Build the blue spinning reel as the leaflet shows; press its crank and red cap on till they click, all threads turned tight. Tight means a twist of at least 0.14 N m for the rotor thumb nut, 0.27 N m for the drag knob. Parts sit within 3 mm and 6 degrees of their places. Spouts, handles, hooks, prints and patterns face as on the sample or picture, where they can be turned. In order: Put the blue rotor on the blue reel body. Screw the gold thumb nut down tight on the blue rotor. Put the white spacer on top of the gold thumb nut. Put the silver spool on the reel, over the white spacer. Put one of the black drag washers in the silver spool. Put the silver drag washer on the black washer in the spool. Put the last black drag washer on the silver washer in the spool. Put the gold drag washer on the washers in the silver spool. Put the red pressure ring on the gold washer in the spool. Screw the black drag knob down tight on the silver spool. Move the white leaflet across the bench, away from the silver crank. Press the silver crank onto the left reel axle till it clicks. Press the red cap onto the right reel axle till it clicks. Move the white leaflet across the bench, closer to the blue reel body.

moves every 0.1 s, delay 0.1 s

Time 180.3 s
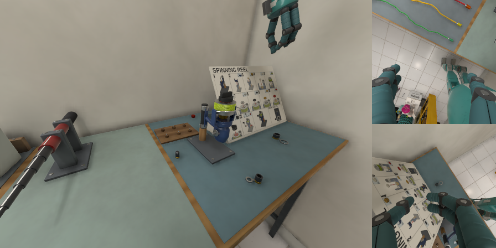C526 R579488365537593497504495400026t500452645i512495636m488495636e606445312 L407484196500600500562500578126t500575645i512426647m488426647e407452126 E454526

R514495508501478497500
R510496506501484498500e508498492
R505499503501491499500
hold
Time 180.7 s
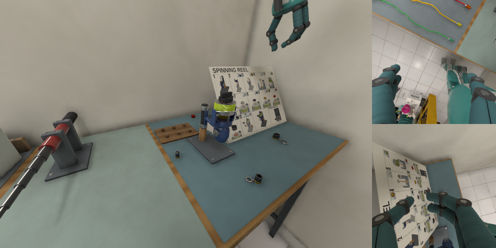C526 R585486369539591509533495406026t500452645i512495636m488495636e609442307 L407484196500600500562500578126t500575645i512426647m488426647e407453126 E454526

R500501500499500499500
hold
hold
hold
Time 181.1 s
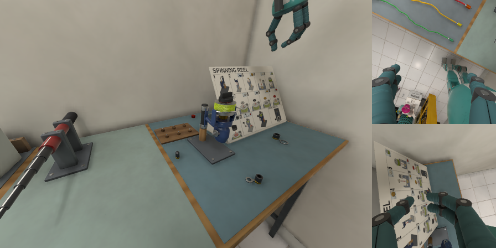C526 R585486369540591509534494406026t500452645i512495636m488495636e610442307 L407484196500600500562500578126t500575645i512426647m488426647e407453126 E454526

B502496503
B505489508
B509482514
B512476519
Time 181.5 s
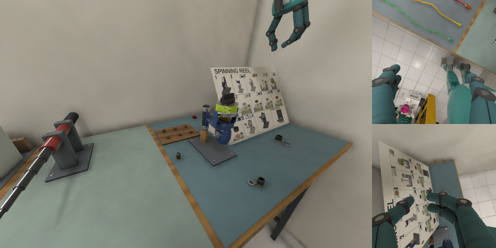C526 R585485369540591510534495406026t500452645i512495636m488495636e610443306 L407485196500600500562500578126t500575645i512426647m488426647e406453126 E454526

B515471522
B516469524
B516469524
B515471523
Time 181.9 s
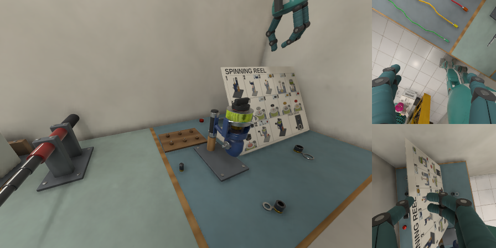C526 R585486369540591509534495406026t500452645i512495636m488495636e610442305 L407484196500600500562500578126t500575645i512426647m488426647e405453125 E454526

B513475520
B510481515
B506488510
B502495504
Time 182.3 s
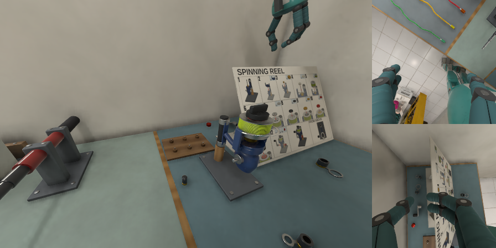C526 R585486369540591509534494406026t500452645i512495636m488495636e610442306 L407484196500600500562500578126t500575645i512426647m488426647e406453125 E454526

hold
hold
hold
hold
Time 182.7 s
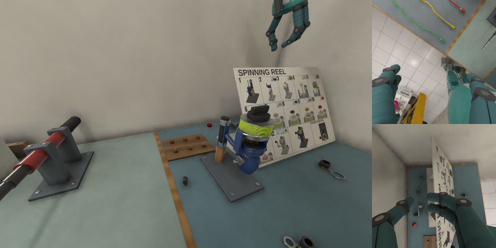C526 R585486369540591509534495406026t500452645i512495636m488495636e610442308 L407484196500600500562500578126t500575645i512426647m488426647e407453126 E454526

hold
hold
hold
R499499500
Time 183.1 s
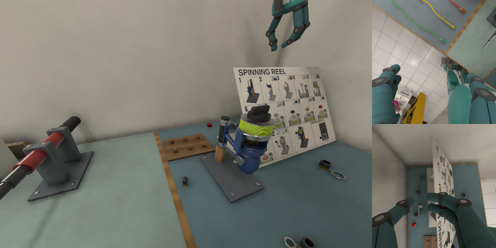C526 R585486369540591509534495406026t500452645i512495636m488495636e610442307 L407484196500600500562500578126t500575645i512426647m488426647e407453126 E454526

R497499500 B500499499
R495499500 B499498497
R493500501500499500500 B498497496
R490500500 B498496495
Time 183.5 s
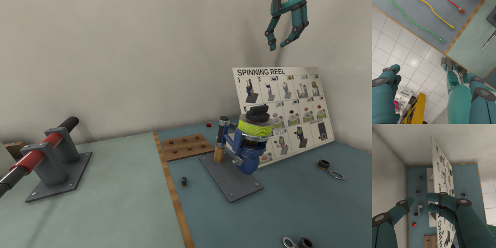C526 R583485369540591509534495406026t500452645i512495636m488495636e609443308 L407484196500600500562500578126t500575645i512426647m488426647e407453125 E454526

R488500500500498500500 B498494494
R485500501 B497493493
R483501501500498500500 B497493491
R482500500 B496493490
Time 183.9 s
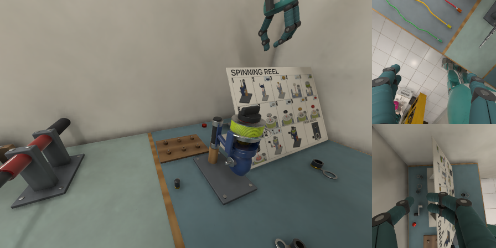C526 R577486369540591510536495407026t500452645i512495636m488495636e606444311 L407484196500600500562500578126t500575645i512426647m488426647e407453125 E454526

R480499500500498500500 B496492490
R479500500500498501500 B496491490
R479501500500498500500 B496491489
R479501501500498500500 B496491489
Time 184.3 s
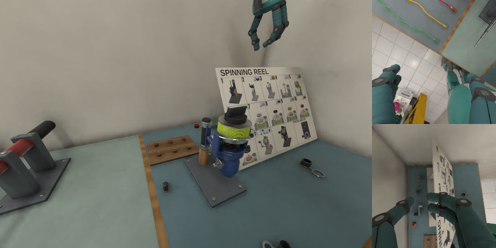C526 R568486369539591512539495408026t500452645i512495636m488495636e601446315 L407484196500600500562500578126t500575645i512426647m488426647e407453125 E454526

R478500500500498500500 B496491489
R478499499500498500500e487498509 B496491489
R479500499500498500500e488495507 B496491489
R480499499500497500500e488496506 B496491490
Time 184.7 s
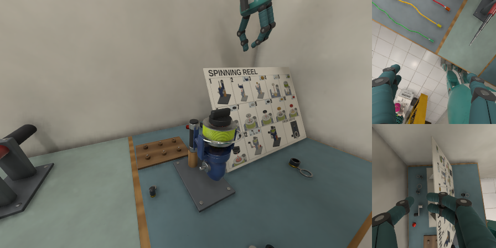C526 R558486369539591513542495409026t500452645i512495636m488495636e596448320 L407485195500600500562500578126t500575645i512426647m488426647e407453125 E454526

R481502499e487499507 B496492491
R483499499500499501500e490499505 B497493491
R484500498500498501500e490499505 B497493492
R486500499500498500500e491499504 B497494493
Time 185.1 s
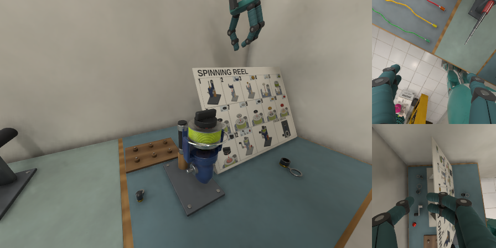C526 R550486369538591514545495411026t500452645i512495636m488495636e590446322 L407484196500600500562500578126t500575645i512426647m488426647e407453125 E454526

R489500499e492497503 B498495494
R492499499 B499497496
R493500499500499500500 B499498497
R496499500
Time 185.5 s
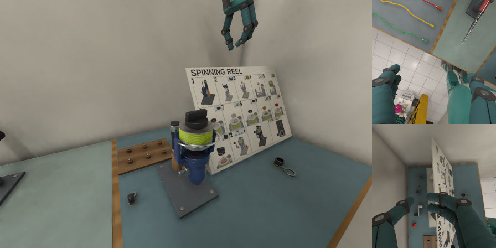C526 R545485369538591515546495412026t500452645i512495636m488495636e587445324 L407484196500600500562500578126t500575645i512426647m488426647e407453126 E454526

R499500500
hold
hold
R500502500499500502500
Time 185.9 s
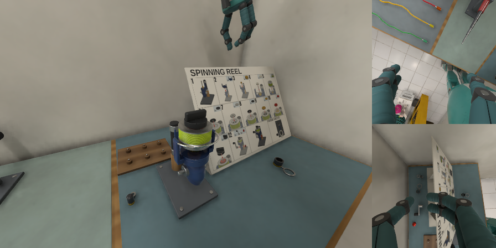C526 R545485369538591515547495412026t500452645i512495636m488495636e587445324 L407484196500600500562500578126t500575645i512426647m488426647e407452126 E454526

R501505499497500505500
R503509498495501509500
R503512497494501511500
R503513497493500512500
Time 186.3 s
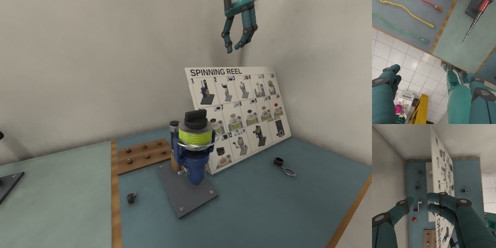C526 R545488368529595510547495412026t500452645i512495636m488495636e590445323 L407484196500600500562500578126t500575645i512426647m488426647e407452126 E454526

R503513497493500513500
R503513497494501513500
R503512497494501512500
R503510497495501509500
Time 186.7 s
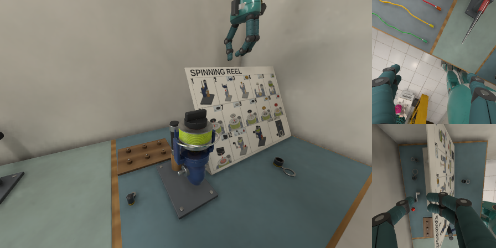C526 R546494366511599500547495412026t500452645i512495636m488495636e597446319 L407484196500600500562500578126t500575645i512426647m488426647e407452126 E454526

R502509497497500506500
R503513495498500503500
R504517492
R505518491
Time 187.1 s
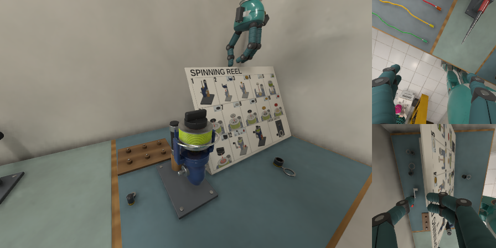C526 R547500364503600495547495412026t500452645i512495636m488495636e601446317 L407484196500600500562500578126t500575645i512426647m488426647e407452126 E454526

R504517492
R501513498
R499509503
R498505503
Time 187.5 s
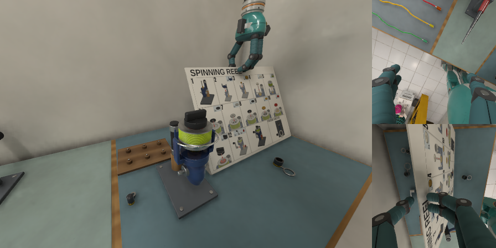C526 R548506362503600495547495412026t500452645i512495636m488495636e603446315 L407484196500600500562500578126t500575645i512426647m488426647e407452126 E454526

R499502501
hold
Rm500499499
hold
Rm500498499
Rm500498499
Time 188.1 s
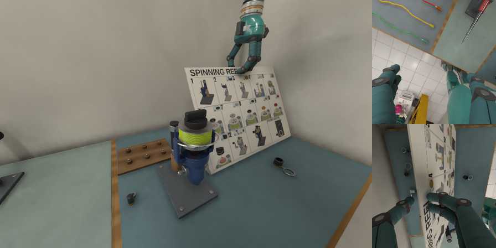C526 R548507362503600495547495412026t500452645i512495636m488495636e603447315 L407484196500600500562500578126t500575645i512426647m488426647e407452126 E454526

R500499501
Rm500498499
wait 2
Rt500521500
Rt500523502
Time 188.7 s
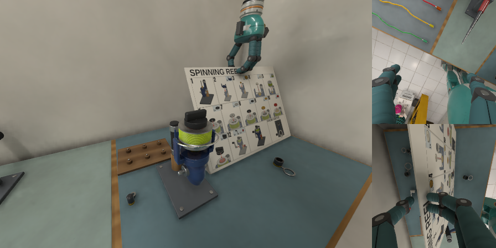C526 R548507363503600495547495412025t500452645i512495636m488494636e602447315 L407484196500600500562500578126t500575645i512426647m488426647e407452126 E454526

Rt500522501m500500499
Rt500521499m500501500
hold
Rt500518497m500501501
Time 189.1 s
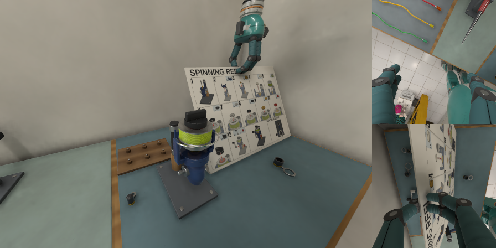C526 R548507363503600495547495412000t500479647i512495636m488495635e602447315 L407484196500600500562500578126t500575645i512426647m488426647e407452126 E454526

Rt500523494i500498499m500499501
Rt500525492i500496498m500497501
Rt500528489i500492497m500494500
Rt500530485i500488494m500490498
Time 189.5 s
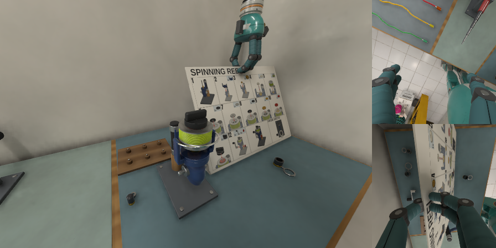C526 R548506363503600495547494412000t500484648i512499638m488499638e602447316 L407484196500600500562500578126t500575645i512426647m488426647e407453126 E454526

Ri500484492m500487496
hold
R501503498
R504500491
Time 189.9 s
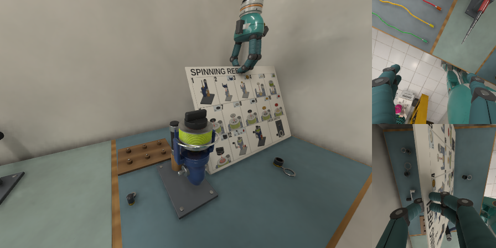C526 R548506363503600494547493412000t500484648i512498638m488499639e602447316 L407484196500600500562500578126t500575645i512426647m488426647e407453126 E454526

R509496484
R512494478
R513492476
R511486479
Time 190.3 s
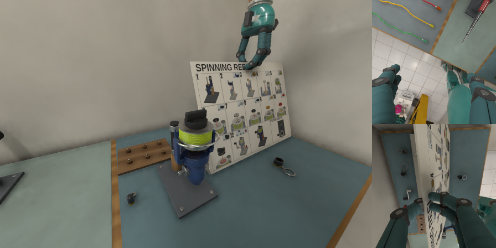C526 R552502356503600495547494412000t500485648i512497639m488498639e606445312 L407484196500600500562500578126t500575645i512426647m488426647e407453126 E454526

R509479483501501500500
R506475487501506500500
R503477489500511500500
R502487490499516500500
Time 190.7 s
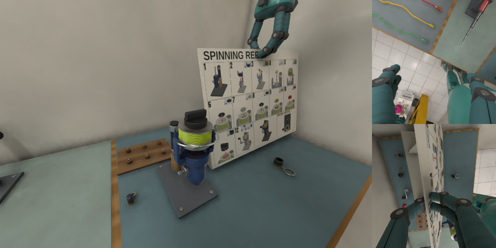C526 R555494349502600496541495409000t500485648i512498639m488498640e612443305 L407484196500600500562500578126t500575645i512426647m488426647e407452126 E454526

R502496489499519500500
R501499488500520500500
R501499488500520500500
R502499489499520500500e507502493
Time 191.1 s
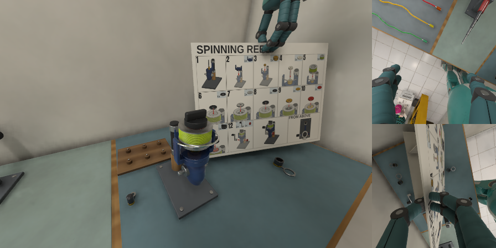C526 R555491344501600495514495401000t500485648i512498639m488498640e614442302 L407484196500600500562500578126t500575645i512426647m488426647e407452126 E454526

R504500491499520500500
R506500493500520500500
R509500494500520500500
R512499495500520500500
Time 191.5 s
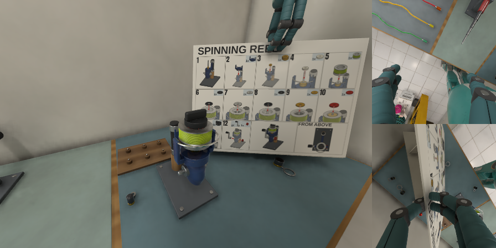C526 R558491340499600495483495402000t500485648i512498639m488498640e617442299 L407484196500600500562500578126t500575645i512426647m488426647e407452126 E454526

R514499497500520500500
R517500499499520500500
R519500500499520500500
R522499502500520500500
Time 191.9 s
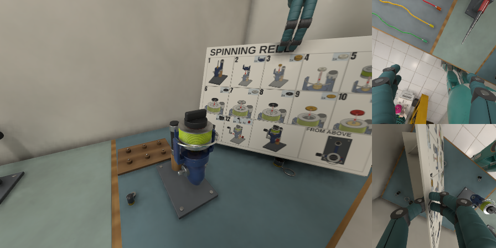C526 R565492339498600495454495412000t500485648i512498639m488498640e621441293 L407484196500600500562500578126t500575645i512426647m488426647e407452126 E454526

R524499504500520500500
R526499505500520500500
R528500506500520500500e507501485
R529500507500520500500e507501486
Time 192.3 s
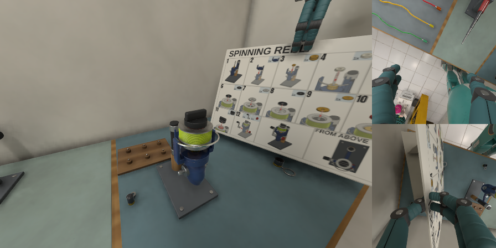C526 R576491341496600496429495430000t500485648i512498639m488498640e624439285 L407484196500600500562500578126t500575645i512426647m488426647e407452126 E454526

R528499506500518500500
R523499505500514500500
R515500504500510500500
R507499502500505500500
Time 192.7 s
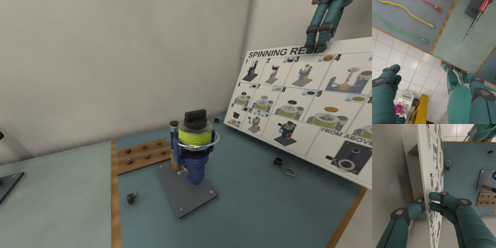C526 R587492343495600497414494450000t500485648i512498639m488498640e626439280 L407484196500600500562500578126t500575645i512426647m488426647e407452126 E454526

hold
hold
hold
hold
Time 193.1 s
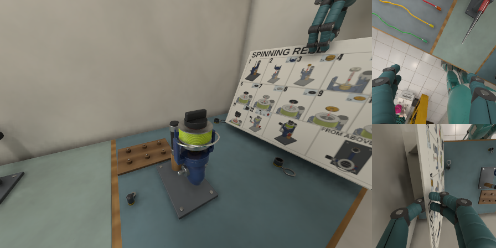C526 R588492344495600497412494452000t500485648i512498639m488498640e626439279 L407484196500600500562500578126t500575645i512426647m488426647e407452126 E454526

R498508500
R497516499
R497518498
R500516499
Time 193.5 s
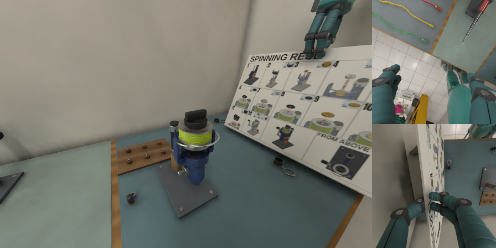C526 R587496343495600497412495452000t500485648i512498639m488498640e626439279 L407484196500600500562500578126t500575645i512426647m488426647e407452126 E454526

R507513504
R513510508
R515510510
R516510511
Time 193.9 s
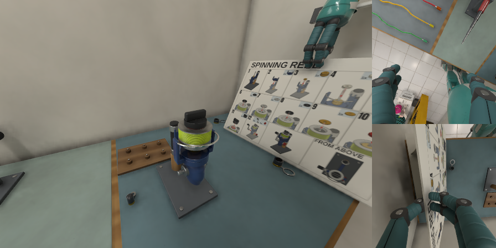C526 R591502345495600497412495452000t500485648i512497639m488498640e626439280 L407484196500600500562500578126t500575645i512426647m488426647e407453126 E454526

R515510511
R513510510
R511509509
R510509508
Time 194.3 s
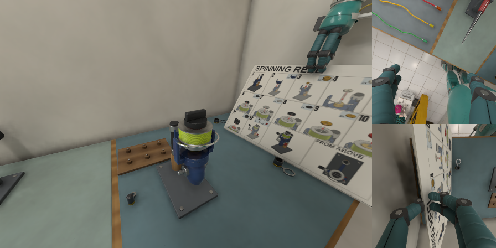C526 R598505349494600497412493452000t500484648i512498639m488498640e626440280 L407484196500600500562500578126t500575645i512426647m488426647e407453126 E454526

R506507506501501498500
hold
Rt500505497i500495497m500494495
Rt500508494i500493493m500492492
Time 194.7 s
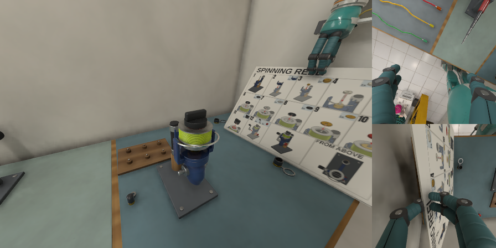C526 R600506350493600497412492453000t500484648i512498639m488499640e626440281 L407484196500600500562500578126t500575645i512426647m488426647e407453126 E454526

Rt500494498i500491492m500491492
R501501502t500479500i500489491m500488490
Rt500476500i500488491m500487489
Rt500473499i500491495m500489492
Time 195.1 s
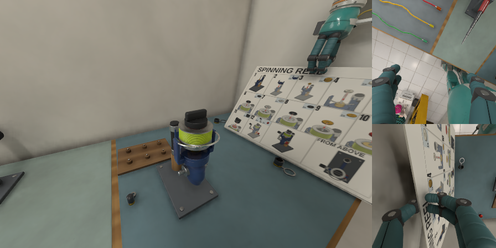C526 R600507350495600497412494453003t500470647i512490631m488491632e626440281 L407484196500600500562500578126t500575645i512426647m488426647e407452126 E454526

R500501500i500502503m500496500
Rt500495500i500507507m500505507
Rt500504501i500508507m500512511
Rt500506501i500506504m500520512
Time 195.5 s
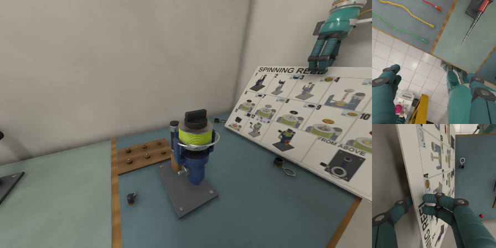C526 R600507350495600498412495453021t500451646i512490633m488488632e626440281 L407484196500600500562500578126t500575645i512426647m488426647e407452126 E454526

Rm500521511
Rt500504500i500502501m500510504
Ri500501501m500495497
Rt500501500m500489494
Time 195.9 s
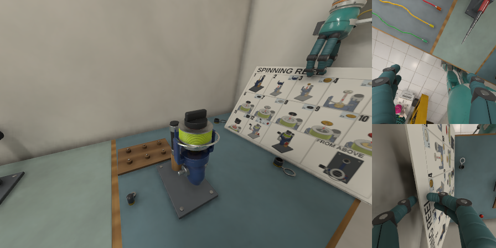C526 R600507350495600498412495453027t500457647i512495636m488507643e626440281 L407484196500600500562500578126t500575645i512426647m488426647e407452126 E454526

Rm500490495
R501499500t500499500i500498500m500494497
R501493501i500497499m500497498
R502485502m500497498
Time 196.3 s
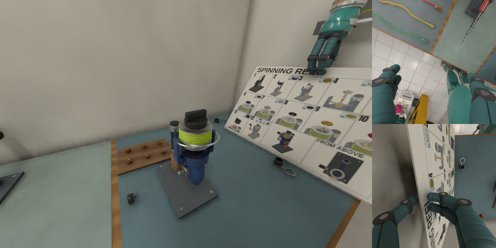C526 R600506350496600498412495453021t500457647i512495637m488496637e626440281 L407484196500600500562500578126t500575645i512426647m488426647e407452126 E454526

R507477503t500501499i500499499
R512473505t500502499i500501500m500499499
R511475506t500503499
R508482505e500503504
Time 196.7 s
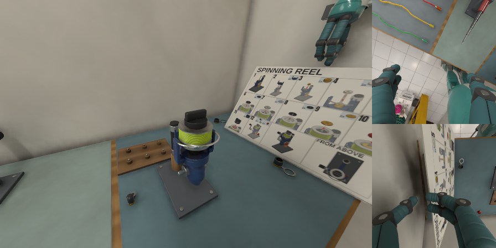C526 R604496352495600498412495453018t500459646i512494636m488494636e626439281 L407484196500600500562500578126t500575645i512426647m488426647e407452126 E454526

R504491503m500501500
Rt500501500
Rt500500499
hold
R500499500t500510500i500522509m500522509
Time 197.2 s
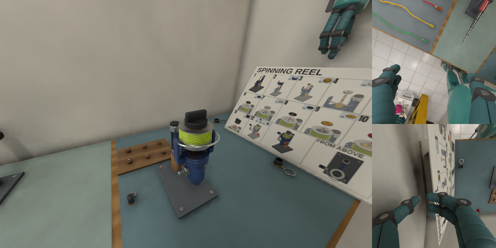C526 R605493353495600498412495453015t500462646i512494636m488495636e626440282 L407484196500600500562500578126t500575645i512426647m488426647e407453126 E454526

R492494501t500511500i500532511m500533511
R480490503i500530508
R465491506t500503500
R454496509t500499500
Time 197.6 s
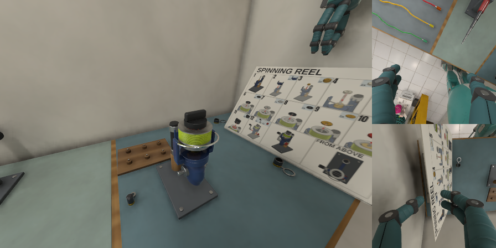C526 R599490354495600498412495453034t500472646i512523646m488524646e625440284 L407484196500600500562500578126t500575645i512426647m488426647e407453126 E454526

R452509511
R454522512
R456530512
R457533512
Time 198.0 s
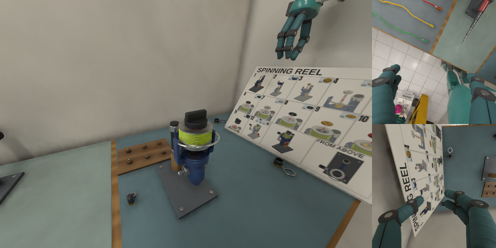C526 R578495359496600498412495453040t500471646i512528646m488527647e619440294 L407484196500600500562500578126t500575645i512426647m488426647e407453126 E454526

R458532512
R458532512
R459533512
R459533513
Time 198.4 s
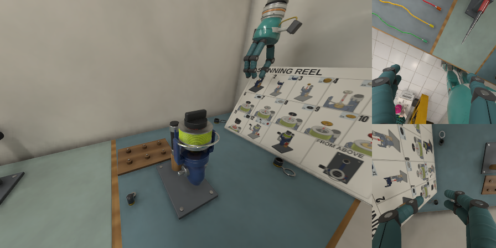C526 R560510364496600498412495453040t500471646i512528646m488527647e611444307 L407484196500600500562500578126t500575645i512426647m488426647e407453126 E454526

R458533513501501500500
R458532512
R459532512
R458532512500500500500
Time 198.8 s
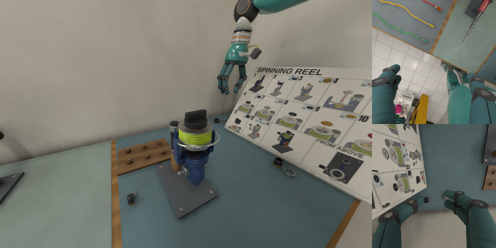C526 R541525370496600498412496454040t500471646i512528646m488527647e599451319 L407484196500600500562500578126t500575645i512426647m488426647e407453126 E454526

R458532512e462518522
R459533512
R458532513501500500500
R459533512
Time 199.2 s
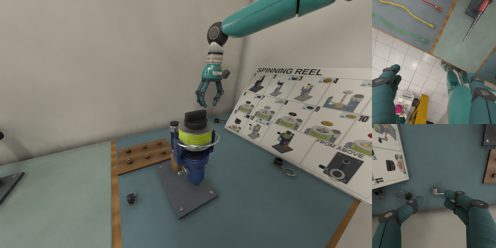C526 R523540376497600498412496453040t500471646i512528646m488527647e582460329 L407484196500600500562500578126t500575645i512426647m488426647e407453126 E454526

R459532512
R463531511501501500500
R476527507
R490521503
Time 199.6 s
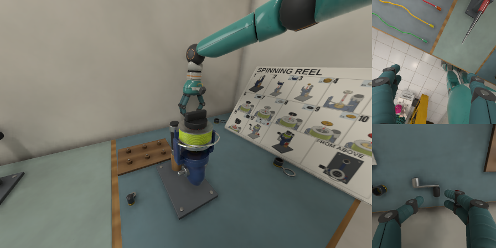C526 R506554380497600498411496454040t500471646i512528646m488527647e563471334 L407484196500600500562500578126t500575645i512426647m488426647e407453126 E454526

R498512501
R499505500
hold
R500500500
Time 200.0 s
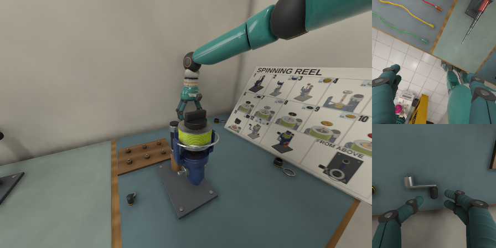C526 R504558381497600499411497454040t500471646i512528646m488527647e559476334 L407484196500600500562500578126t500575645i512426647m488426647e407453126 E454526

hold
hold
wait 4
R501507499500499499500
R501515498
